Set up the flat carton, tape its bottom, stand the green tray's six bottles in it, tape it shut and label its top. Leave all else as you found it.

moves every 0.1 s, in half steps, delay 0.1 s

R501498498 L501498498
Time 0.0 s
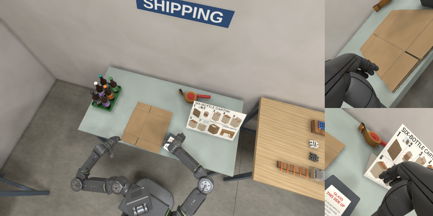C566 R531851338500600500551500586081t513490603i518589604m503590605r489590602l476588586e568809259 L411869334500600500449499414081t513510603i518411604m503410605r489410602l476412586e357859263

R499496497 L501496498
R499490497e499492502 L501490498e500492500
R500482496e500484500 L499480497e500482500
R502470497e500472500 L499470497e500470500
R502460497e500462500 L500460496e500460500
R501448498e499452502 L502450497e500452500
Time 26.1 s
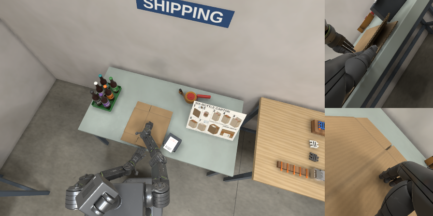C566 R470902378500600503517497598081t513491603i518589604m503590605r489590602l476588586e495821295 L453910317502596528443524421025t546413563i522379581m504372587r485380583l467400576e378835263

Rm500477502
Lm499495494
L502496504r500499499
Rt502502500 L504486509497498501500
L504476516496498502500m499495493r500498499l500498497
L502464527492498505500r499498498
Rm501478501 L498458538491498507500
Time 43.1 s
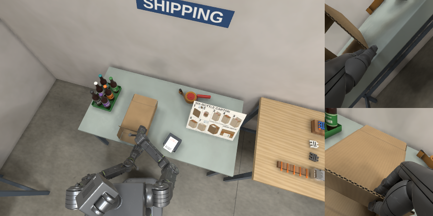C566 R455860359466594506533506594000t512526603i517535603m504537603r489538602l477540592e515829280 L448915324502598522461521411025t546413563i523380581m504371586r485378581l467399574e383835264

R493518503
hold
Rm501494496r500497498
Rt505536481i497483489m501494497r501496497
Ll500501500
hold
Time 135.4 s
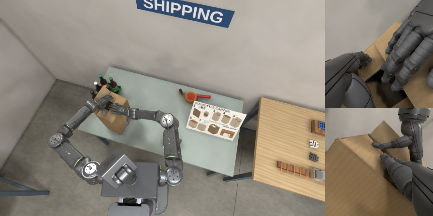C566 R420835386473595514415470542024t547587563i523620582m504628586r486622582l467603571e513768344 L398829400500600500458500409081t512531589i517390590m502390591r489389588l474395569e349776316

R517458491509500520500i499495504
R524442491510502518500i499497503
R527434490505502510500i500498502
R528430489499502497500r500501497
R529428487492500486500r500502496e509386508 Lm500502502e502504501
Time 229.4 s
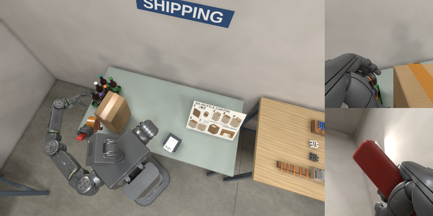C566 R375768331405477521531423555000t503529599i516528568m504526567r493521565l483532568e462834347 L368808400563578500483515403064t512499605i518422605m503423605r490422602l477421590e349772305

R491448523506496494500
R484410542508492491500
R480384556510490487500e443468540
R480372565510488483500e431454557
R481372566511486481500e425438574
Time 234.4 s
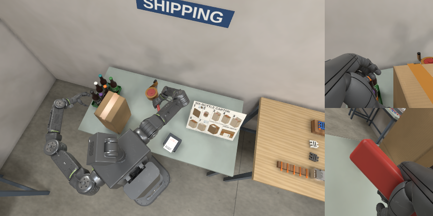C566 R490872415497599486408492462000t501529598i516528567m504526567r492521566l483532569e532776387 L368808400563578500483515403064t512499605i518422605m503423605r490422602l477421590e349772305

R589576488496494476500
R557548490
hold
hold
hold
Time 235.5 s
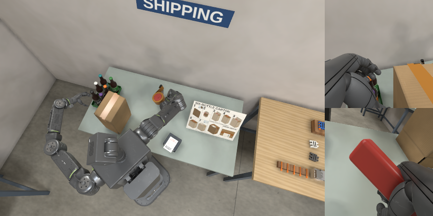C566 R507887413512598482409503459000t500529598i516528567m504526567r492521565l483532569e529789385 L368808400563578500483515403064t512499605i518422605m503423605r490422602l477421590e349772305

hold
Re502512492
Re506518487
R501496498503500502500e510524480
Re508526479
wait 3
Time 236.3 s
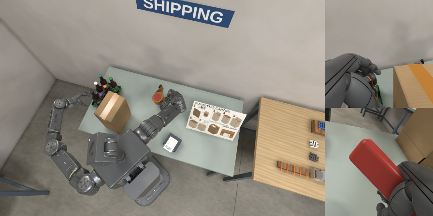C566 R507887413511598482409502458000t500529598i516528567m504526567r492522566l483532569e530791383 L368808400563578500483515403064t512499605i518422605m503423605r490422602l477421590e349772305

hold
hold
R498496499507506504500
R498496499509512508500
R496500500513522513500
R497508501515526514500
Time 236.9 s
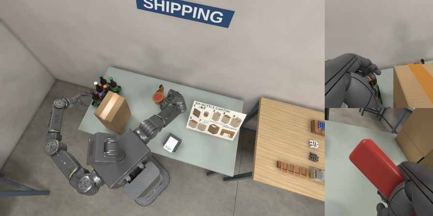C566 R507887413509598483408502461000t500529598i516528567m504526567r492522566l483532569e531791382 L368808400563578500483515403064t512499605i518422605m503423605r490422602l477421590e349772305

R497528501513524513500
R500550500511516509500
R501566498
R499572497
R498564496
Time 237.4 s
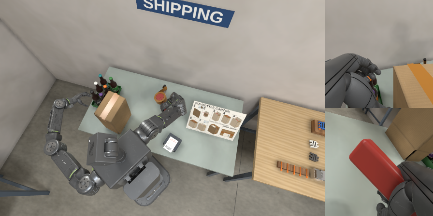C566 R507892414501599487404498473000t500529598i516528567m504526567r492522566l483532569e530797379 L368808400563578500483515403064t512499605i518422605m503423605r490422602l477421590e349772305

R498552496
R498538496
R499528497
hold
hold
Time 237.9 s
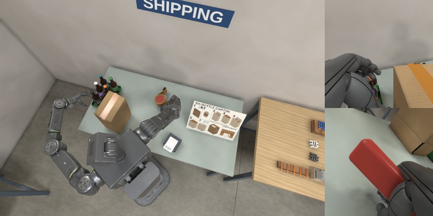C566 R507904414500599488404497473000t500529598i516528567m504526567r492522566l483532569e520808378 L368808400563578500483515403064t512499605i518422605m503423605r490422602l477421590e349772305

hold
hold
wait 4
R498494499
hold
hold
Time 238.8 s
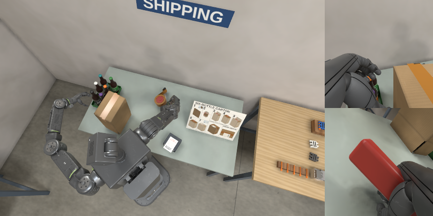C566 R506905414501599488404498473000t500529598i516527567m504526567r492522566l483532569e518810378 L368808400563578500483515403064t512499605i518422605m503423605r490422602l477421590e349772305

R499496497
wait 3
R501496498503500499500t500503499i500500497m500500497r500499495l502500499
R503494499504500500500t499500500i500499500m500499500r500499500l500499500
R503492502509502501500t500499500i500501500m500501500r500501500l500501500
R503488502513502501500t500499500i500501500m500502500r500501500l499501500
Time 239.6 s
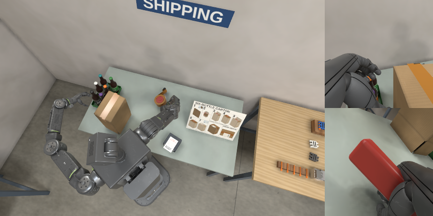C566 R506905414501599488404498473000t500529598i516527568m504526568r492522566l482532569e519809378 L368808400563578500483515403064t512499605i518422605m503423605r490422602l477421590e349772305

R503486502518502501500t500499500i500502500m500502500r499502500l499501500
R506482501518500501500t500498501i501503504m500503503r499502502l499501500
R504484500515500502500t503485504i502515525m500523524r498524524l496509510
R503486499512500503500t508478505i503538534m500536532r499544531l493531520
Rt514475504i501537527m499537526l491539515
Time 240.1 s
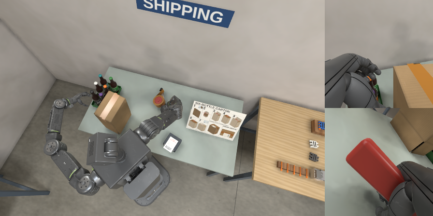C566 R507904415501600496403500474000t500521600i517531577m504532577r491527576l481538576e526805376 L368808400563578500483515403064t512499605i518422605m503423605r490422602l477421590e349772305

Rt511485502i500526511m499524512r499522508l492531505
Rt506498501i499510502m499511504r499511502l500510500
Rt501506500i499504501m500505502r499506502l504501500
Rt500507500i500503501
Ri500502500r500502501
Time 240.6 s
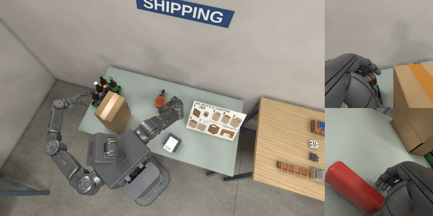C566 R507903415500600499403500474055t513502605i518569605m503570605r490570601l474575592e528804375 L368808400563578500483515403064t512499605i518422605m503423605r490422602l477421590e349772305

Rt500502500m500501500r500501500
hold
Ri500501500
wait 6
R501486498
R501472498
R501452498
R500436496
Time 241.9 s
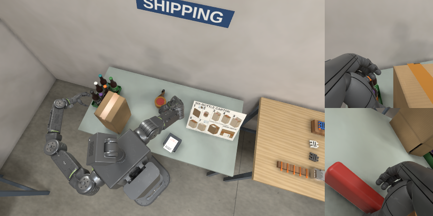C566 R507902415500600499403500474054t513506604i518572605m503572605r489572602l476575592e529803375 L368808400563578500483515403064t512499605i518422605m503423605r490422602l477421590e349772305

R499426497
R500424496
R499432497e531434507
R498444496e523448504
R498462496e513468501
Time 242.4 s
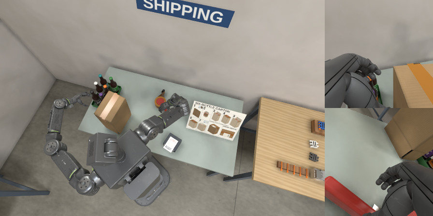C566 R508890415500600500403500474053t513506604i518572605m503572605r489572602l476575592e537789377 L368808400563578500483515403064t512499605i518422605m503423605r490422602l477421590e349772305

hold
hold
hold
R499498497502500501500
hold
hold
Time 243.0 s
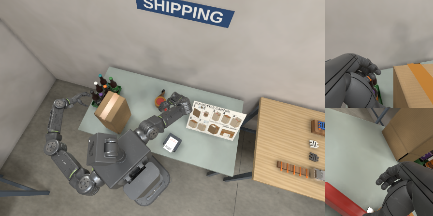C566 R507885415500600499403500474053t513506604i518572605m503572605r489572602l476575592e538785377 L368808400563578500483515403064t512499605i518422605m503423605r490422602l477421590e349772305

hold
hold
hold
R500496496
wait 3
R495488492493504503500
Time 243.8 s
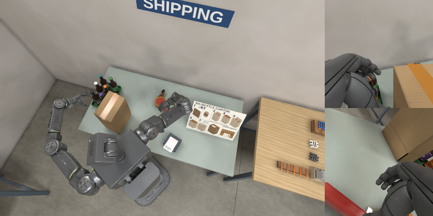C566 R507885415500600500403500474053t513506604i518572605m503572605r489572602l476575592e539785377 L368808400563578500483515403064t512499605i518422605m503423605r490422602l477421590e349772305

R491478488487508506500
R483464482479514511500e508492495
R477454479473518514500e510494492
R476454481471518513500e509498489
R480462483475516511500e506502494
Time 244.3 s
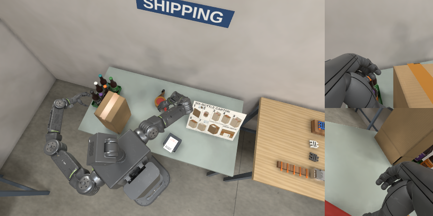C566 R505880413494599490402492481053t513506604i518572605m503572605r489572602l476575592e540783377 L368808400563578500483515403064t512499605i518422605m503423605r490422602l477421590e349773305

R486476489482512506500e503504495
R492486493491506504500
hold
hold
hold
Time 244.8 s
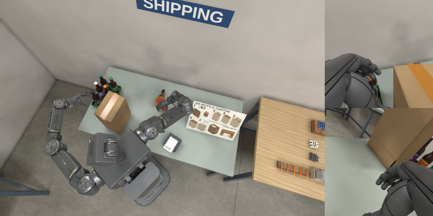C566 R502876411489598480402487488053t513506604i518572605m503572605r489572602l476575592e540783376 L368808400563578500483515403064t512499605i518422605m503423605r490422602l477421590e349773305

hold
B500502496
B500506489
B501512479
B501517471
B502522463
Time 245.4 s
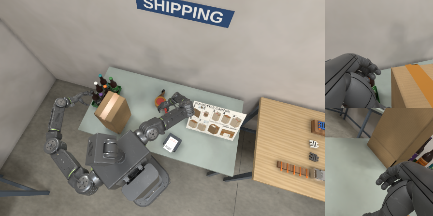C566 R505876408489597481401487491053t513506604i518572605m503572605r489572602l476575592e542783372 L370808402563578498480514403064t512499605i518422605m503423605r490422602l477421590e348773307

B502526455
B503530447
B503533441
B504537435
B504540429
